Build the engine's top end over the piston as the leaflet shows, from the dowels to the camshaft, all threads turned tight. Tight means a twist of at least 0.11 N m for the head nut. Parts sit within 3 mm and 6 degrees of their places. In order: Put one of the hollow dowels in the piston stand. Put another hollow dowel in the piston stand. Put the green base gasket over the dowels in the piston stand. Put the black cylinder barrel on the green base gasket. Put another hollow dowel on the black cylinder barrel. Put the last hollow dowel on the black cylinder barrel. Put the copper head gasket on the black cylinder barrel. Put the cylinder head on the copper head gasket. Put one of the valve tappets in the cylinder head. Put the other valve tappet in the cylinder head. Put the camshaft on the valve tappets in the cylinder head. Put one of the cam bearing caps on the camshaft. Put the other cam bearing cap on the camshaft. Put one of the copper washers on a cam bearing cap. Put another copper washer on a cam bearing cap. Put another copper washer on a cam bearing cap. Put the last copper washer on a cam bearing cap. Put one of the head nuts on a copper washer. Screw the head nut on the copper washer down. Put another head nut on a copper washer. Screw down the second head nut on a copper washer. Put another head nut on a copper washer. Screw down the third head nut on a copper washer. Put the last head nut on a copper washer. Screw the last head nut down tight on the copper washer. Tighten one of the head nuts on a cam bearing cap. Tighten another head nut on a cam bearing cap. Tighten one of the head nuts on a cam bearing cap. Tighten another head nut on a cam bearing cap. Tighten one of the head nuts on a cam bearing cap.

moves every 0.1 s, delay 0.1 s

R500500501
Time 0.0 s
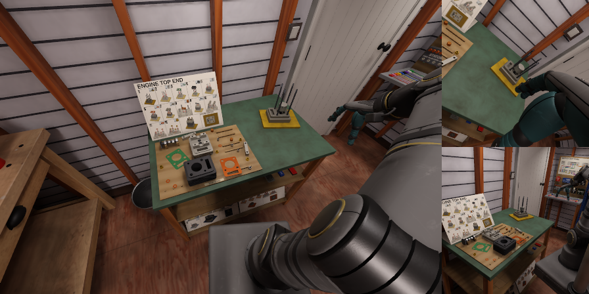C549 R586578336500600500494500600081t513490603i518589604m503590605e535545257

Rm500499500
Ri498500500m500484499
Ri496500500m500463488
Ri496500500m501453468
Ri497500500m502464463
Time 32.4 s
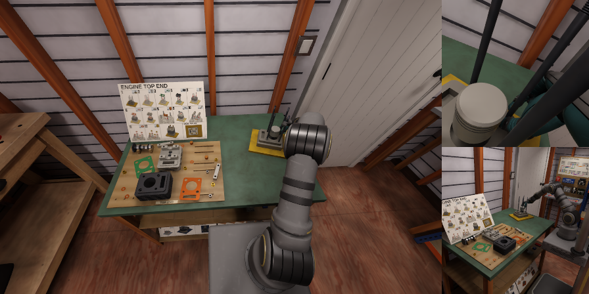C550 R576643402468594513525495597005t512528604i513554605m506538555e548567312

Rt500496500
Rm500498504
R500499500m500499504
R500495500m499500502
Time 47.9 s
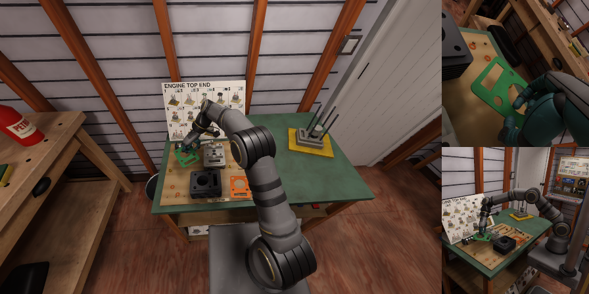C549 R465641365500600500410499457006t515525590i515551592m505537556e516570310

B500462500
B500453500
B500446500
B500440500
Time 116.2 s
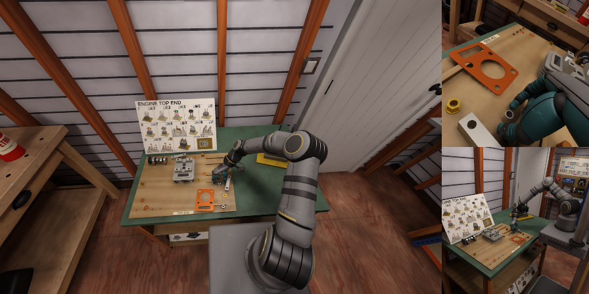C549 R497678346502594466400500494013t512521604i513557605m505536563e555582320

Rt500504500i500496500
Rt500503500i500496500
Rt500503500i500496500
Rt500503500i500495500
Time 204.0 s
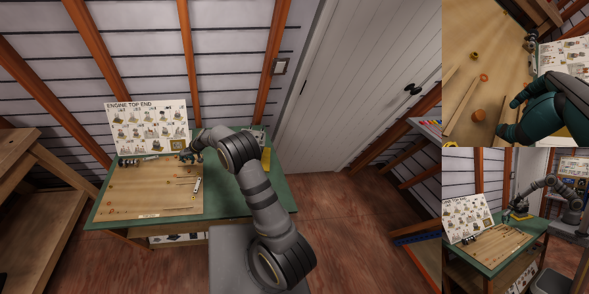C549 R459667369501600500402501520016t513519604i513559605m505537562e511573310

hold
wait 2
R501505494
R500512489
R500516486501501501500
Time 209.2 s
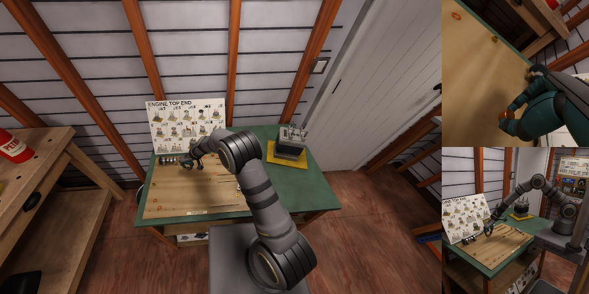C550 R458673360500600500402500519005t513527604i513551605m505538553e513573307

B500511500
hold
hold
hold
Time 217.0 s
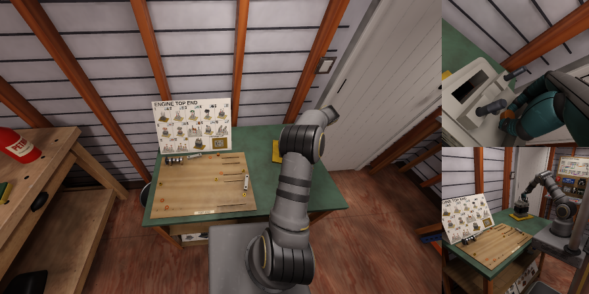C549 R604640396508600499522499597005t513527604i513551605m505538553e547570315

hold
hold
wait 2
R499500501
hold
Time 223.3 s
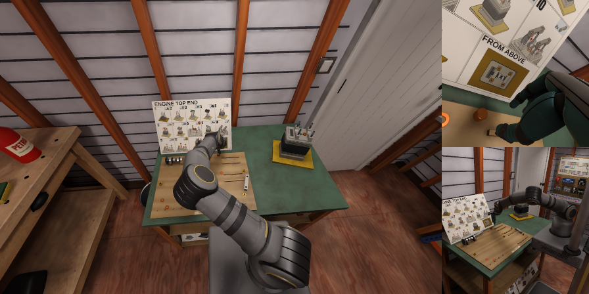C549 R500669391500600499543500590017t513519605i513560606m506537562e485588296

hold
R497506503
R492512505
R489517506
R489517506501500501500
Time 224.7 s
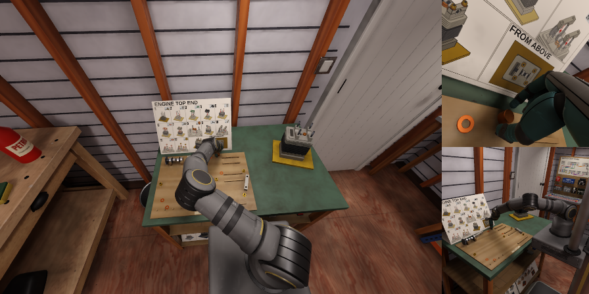C549 R495679394500600500543500590017t513519605i513560606m506537562e483597299

Rt500506500i500494500
Rt500505500i500493500
Rt500505500i500493500
Rt500505500i501493500
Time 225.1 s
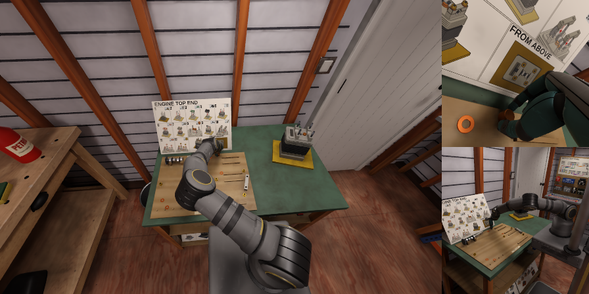C549 R495679394500600500543500590007t513525605i513553606m506537562e483597299

Rt500504499i501495498
Rt501509497i502490496m500500498
Rt501514495i502486494m500500497
hold
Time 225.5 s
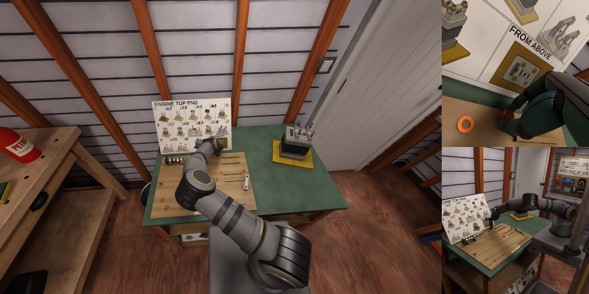C549 R495679394500600500543500590005t513526605i513551606m506537562e483597299

Rt501515495i502486495m500500497
hold
Rm500500497
hold
hold
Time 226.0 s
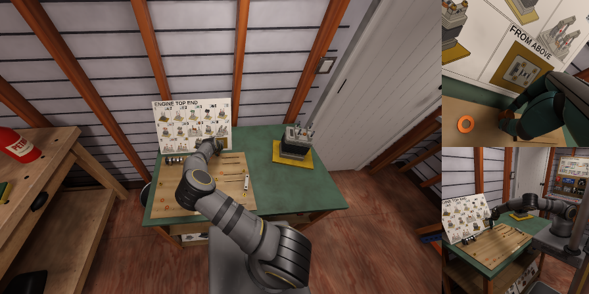C549 R495679394500600500543500590004t513527605i513550606m506537557e483597299

R501493500m500500498
R501487500
R503481500
R507479500500499500500m500500498
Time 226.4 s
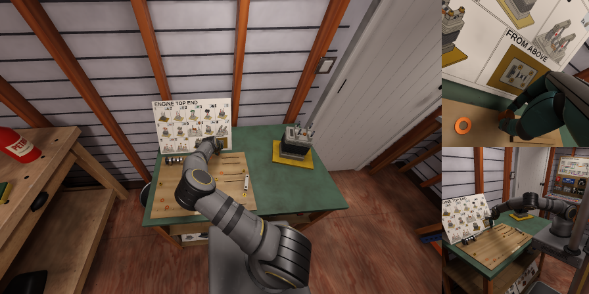C549 R496677394500600500543500590004t513527605i513550606m506537555e483596298

R519477501
R534476501499498500500
R549473502499497500500
R559470502500496500500
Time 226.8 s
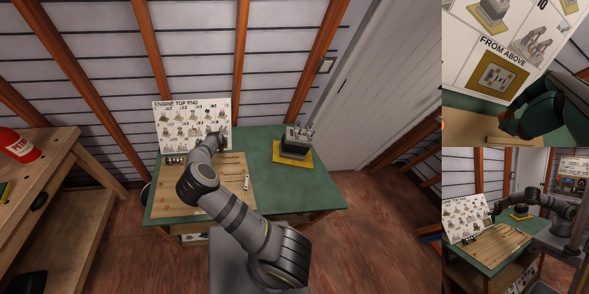C549 R503669394500600500541500591004t513527605i513550606m506537553e486589298

R564467502500496500500
R566466502500497500500
R567465502500497500500e544465508
R567465502500496500500e545470506
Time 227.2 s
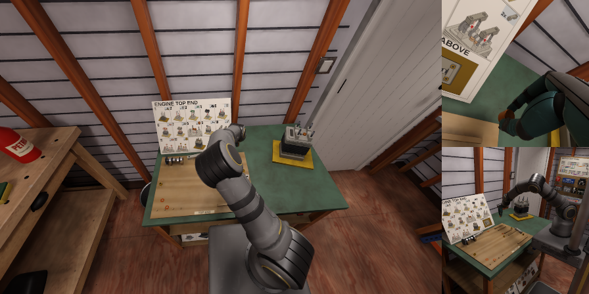C549 R525657395500600500537500593004t513527605i513550606m506537553e499574303

R567465502500496500500
R566466502500496500500
R566466502500496499500
R566465502500496499500
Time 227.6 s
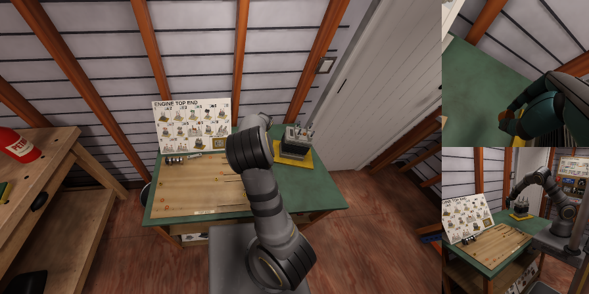C549 R548645396500600500533500595004t513527604i513550606m506537553e515564305

R567465502500496500500
R567465502500497500500
R566465502500497500500
R565466502500496500500
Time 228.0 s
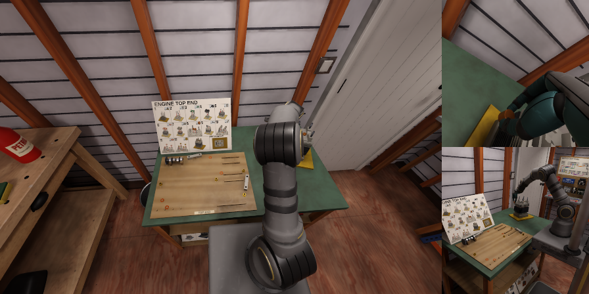C549 R571633396500600500528500596004t513527604i513550606m506537553e529560306

R563469502500496500500
R558473502500497500500e531512513
R549479501500497500500e526513512
R538486501
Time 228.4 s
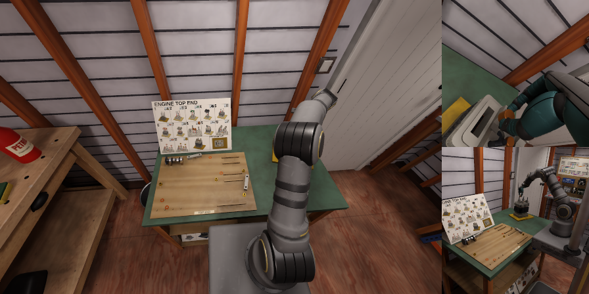C549 R592623397500600500524500597004t513527604i513550606m506537553e541563309

R524498501
R512508501
hold
R500505500
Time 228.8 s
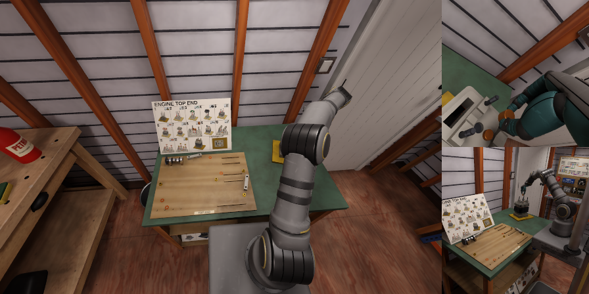C549 R600622397500600500522500597004t513527604i513550606m506537553e547567312

hold
hold
R500500500
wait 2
R500500500
hold
R499500500
hold
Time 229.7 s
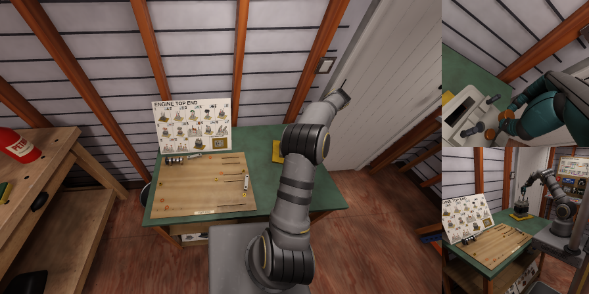C549 R600623397500600500523500597004t513527604i513550606m506537553e547567312

hold
Rt502515495m500501499
hold
R501504500501500502500
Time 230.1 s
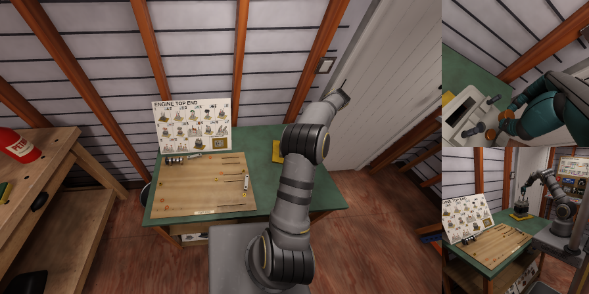C549 R600623397500600500523500597004t513527604i513550606m506537553e547567312

R502512500502500506500
R503520499503500510500
R504525499503500513500
R503525499503500512500
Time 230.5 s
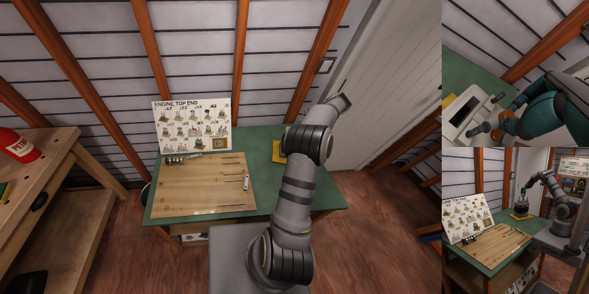C549 R600628397492600502523500597005t513527604i513550606m506538552e549567312

R502521500503500509500
R501517500502500506500
R500513500
R500510500
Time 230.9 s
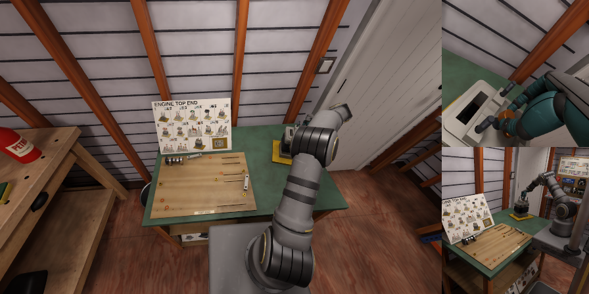C549 R601635397482598505523499597005t513527604i513550606m506538552e554570313

hold
hold
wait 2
R500501500
R499502500
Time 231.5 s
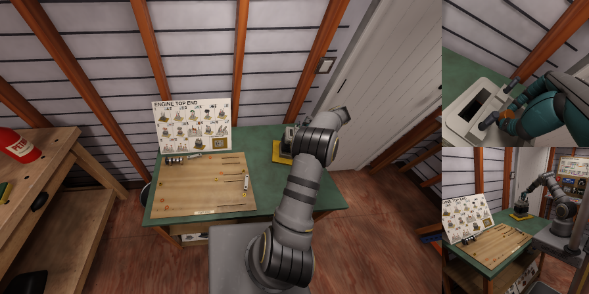C549 R601637397481598505523499597005t513527604i513550606m506538552e555571314

R499503500
R499503500499500500500
R500503500
R500503500
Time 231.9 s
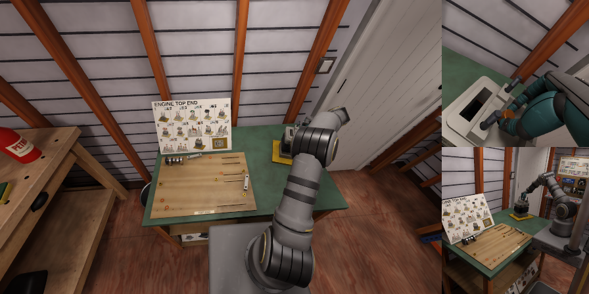C549 R600638397481598505523499597005t513527604i513550606m506538552e554571314

hold
hold
R501500500
hold
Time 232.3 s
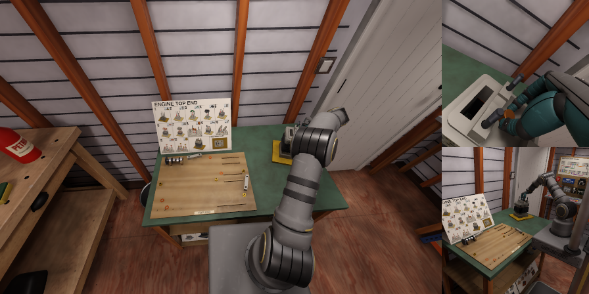C549 R600639397481598504523500597005t513527604i513550606m506538552e555572314

R503500499
R503500499
R503500499
hold
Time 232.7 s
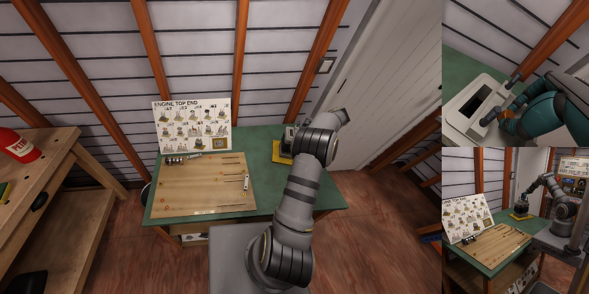C549 R601639397481598504523500597005t513527604i513550606m506538552e555572314

R501500500500500498500
R500500500499500496500
R499501500499500494500
R498501500499500494500
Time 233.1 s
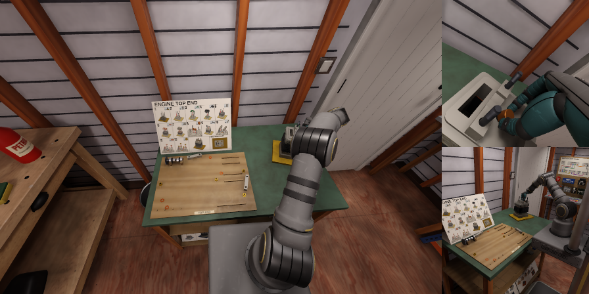C549 R601639397484599504523500597005t513527604i513550606m506538552e555572314

R498501500499500494500
R499501500499500495500
R499501500499500496500
hold
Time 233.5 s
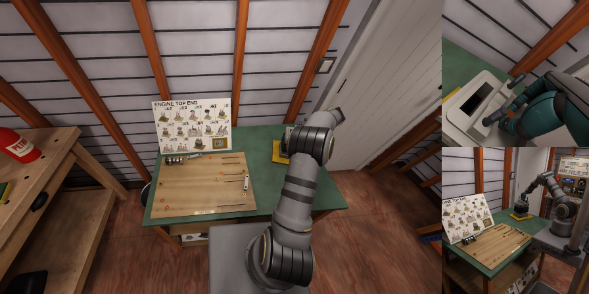C549 R601640397491600503522499597005t513527604i513551606m506538552e552570314

hold
hold
Rt500507498i501493498
Rt500499500i500499500
Ri500501500
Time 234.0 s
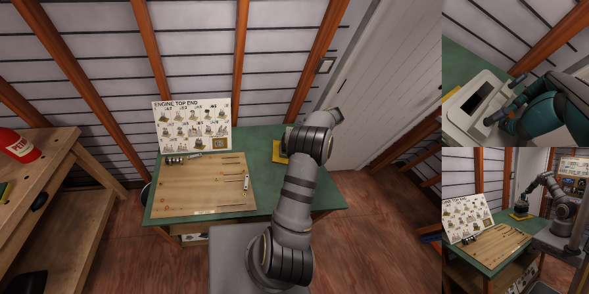C549 R601640397492600502523499597005t513527604i513551606m506538552e551570314

Rt500498500i500501500
Rt500498500i500502500
Rt500497500i500502500
Rt500495500i500505499m500499504
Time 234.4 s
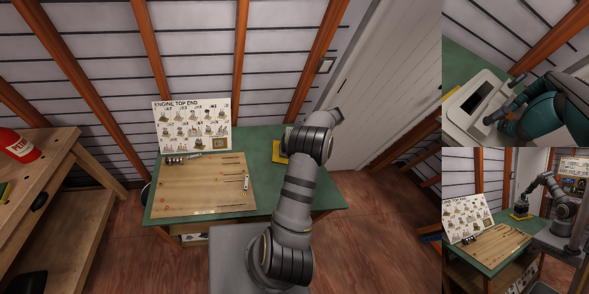C549 R601640397492600502523499597009t513524605i513553606m506538552e551570314

Rt500497500
Rm500498506
Ri500501500m499499506
R500497500m499500505
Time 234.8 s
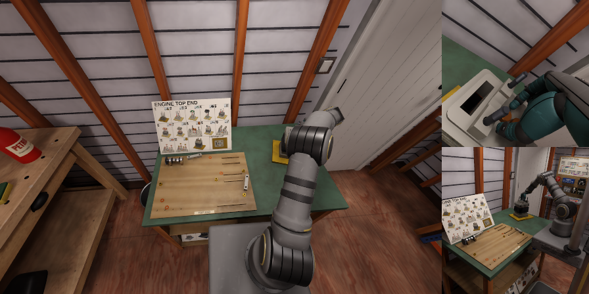C549 R601640397492600502523499597013t513521605i513558605m506536558e551570314

R500492500
R500487500
R500482500m500501501
R500477500
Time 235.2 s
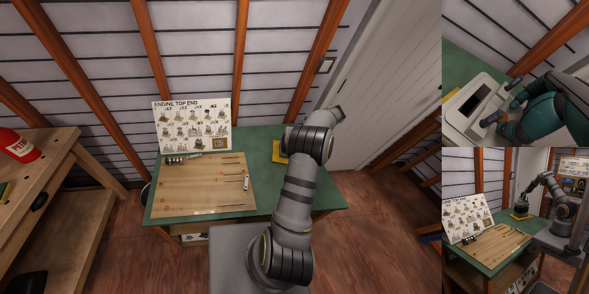C549 R601637397492600503523499597014t513521605i513558605m505536561e551570314

R500471501m500500501
R500469501
R500472500
R500480500
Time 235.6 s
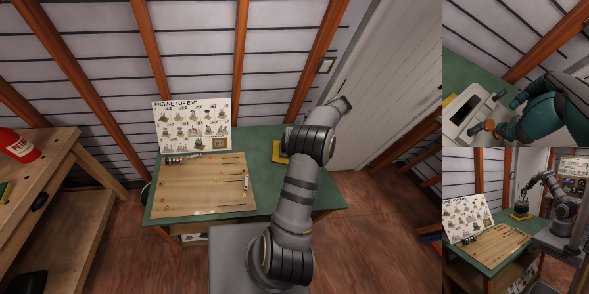C549 R601627397492600503523499597014t513521605i513558605m505536562e550568312

hold
hold
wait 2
Rt499499500i500501501m500500501
Rt499493501i500509502m500501508
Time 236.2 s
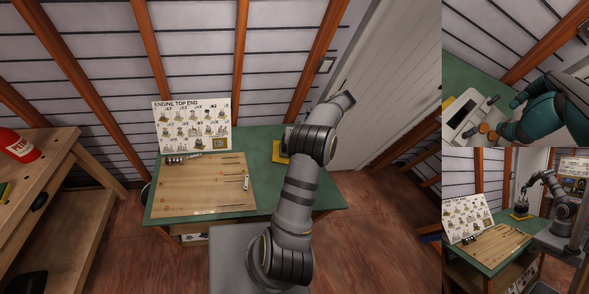C549 R601624397492600502523499597014t513521605i513558605m505536562e550567312

Rt499482501i502517501m499512529
Rt500474499i504524499m498531539
Rt501476497i505521497m500548532
Ri505513498m501538515
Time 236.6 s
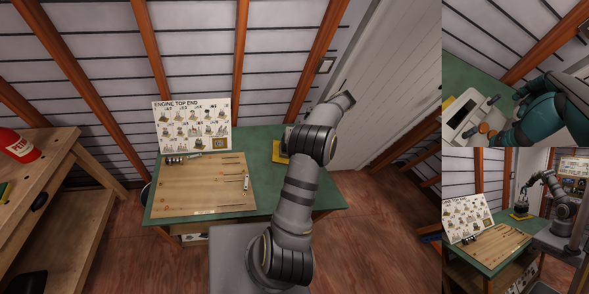C549 R601624397492600502523499597053t512501605i515579606m504554598e550567312

Rt500492499i504507499m502523502
Rm501512499
hold
hold
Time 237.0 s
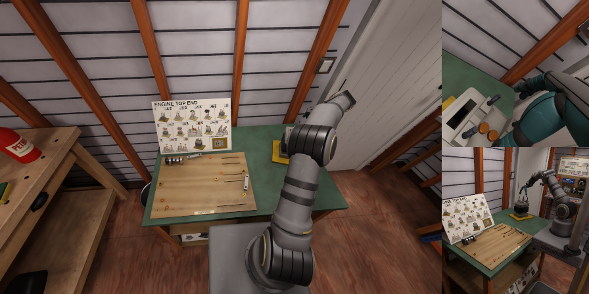C549 R601624397492600502523499597081t513489603i520588605m505588605e550567312

Rm500501500
Rt500502500i500499500m500499500
R494497499t500511501i500494500m500493500
R484493498t500516501i500489500m500487500
R468494497500499500500t500515501m500487501e478487491
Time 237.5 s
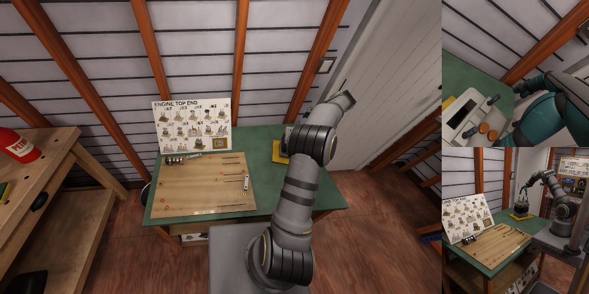C549 R600624397492600502523500597081t513493604i520585606m505588605e550567311

R453499495499497500500t500513500i500490499m500487500
R440507495499496499500t500512500i500488500m500488500
R431513493499496499500t500509500i500488500m500488500
R426518493499496499500t500504500i500495500m500495500
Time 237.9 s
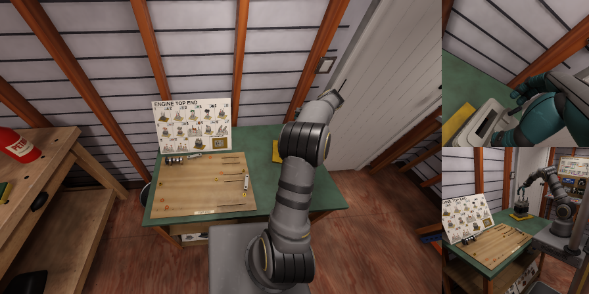C549 R586623396492600502520500598048t513511604i520570605m505571605e541561307

R424520492499496499500t500503500i500496500m500495500
R424520493500496499500t500503500m500498500
R423520493500496499500t501513497i499493499m500493498
R424519493500495499500t500502500i500499500m500498500
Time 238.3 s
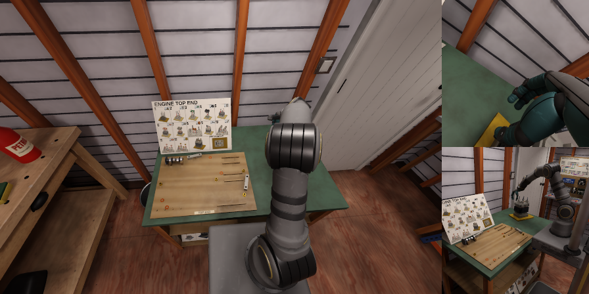C549 R560629393494600501516500599035t513516604i520563605m505563605e532555299

R424519492499495499500t500498500e470500489
R424519492499496499500m500502501
R424520493499496499500
R424520493500496499500
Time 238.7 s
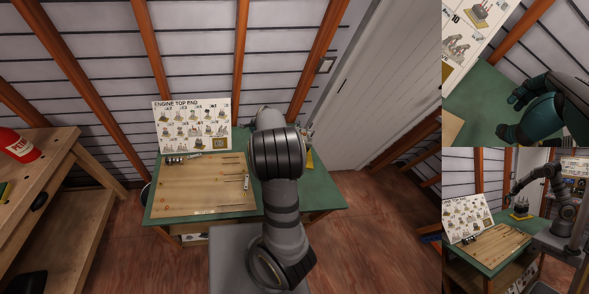C549 R537636389495600500511500599031t513518604i520562605m505561605e526554294

R424520493500496499500
R424519493500496499500
R424519493500496499500
R424519493500495500500
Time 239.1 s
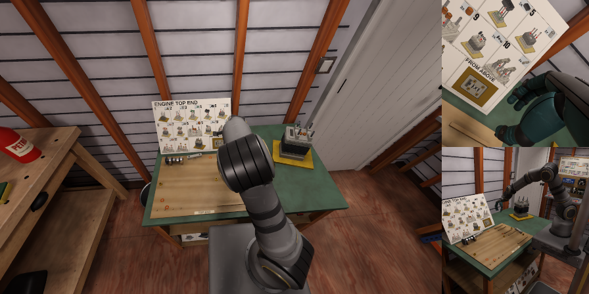C549 R511643387497600500506500600032t513517604i520562605m505562605e513559292

R424519492500495500500
R425519492500496499500e459532490
R425519492500496499500e459537490
R425519493500496499500
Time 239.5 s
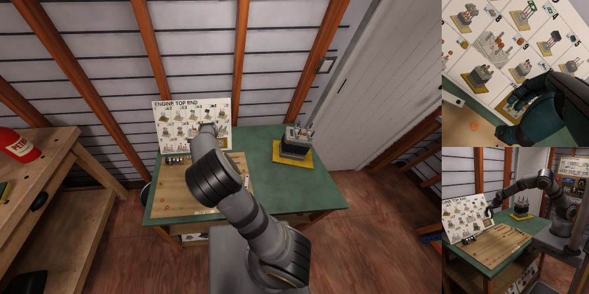C549 R484650384498600500501500600032t513517604i520562605m505562605e499567289

R426519493500496500500
R432518493500496500500
R441516494500496500500
R458515496
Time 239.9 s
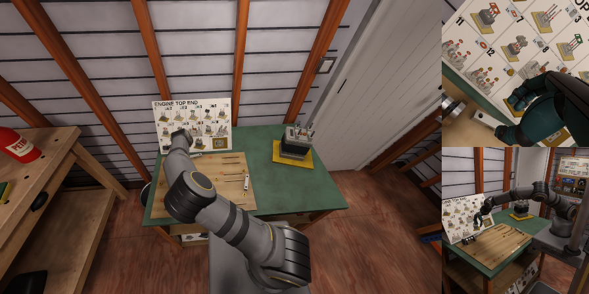C549 R454657382500600499496501600032t513517604i520562605m505562605e483582287

R476516498
R490514499
R498508500500500500500
hold
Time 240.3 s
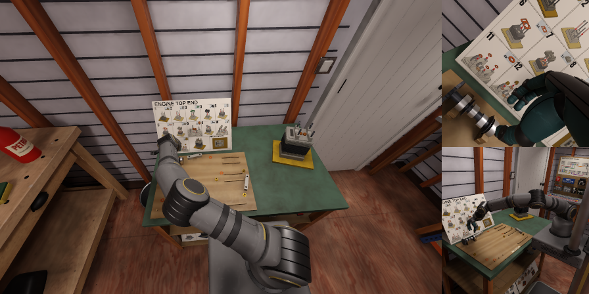C549 R443663380500600499494501600032t513517604i520562605m505562605e480590288

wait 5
R501499501
hold
hold
hold
R497505499500499500500
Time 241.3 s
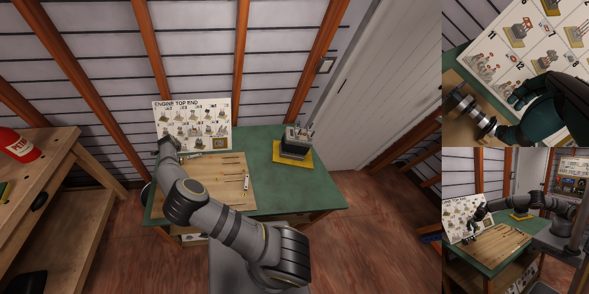C549 R442663381500600499493501600032t513517604i520562605m505562605e480591288

R492511499
R488516499500498500500
R487517500
R491517500
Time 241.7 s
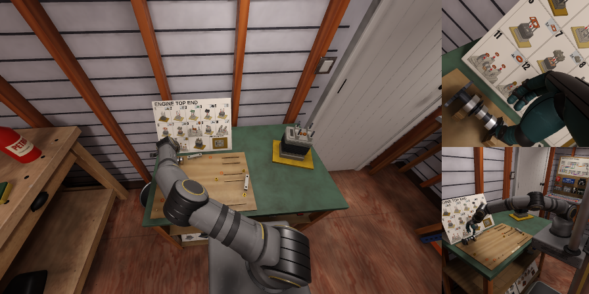C549 R440666380500600499492501600032t513517604i520562605m505562605e479593289

R496516500
R500515500
R501514500
R501511500
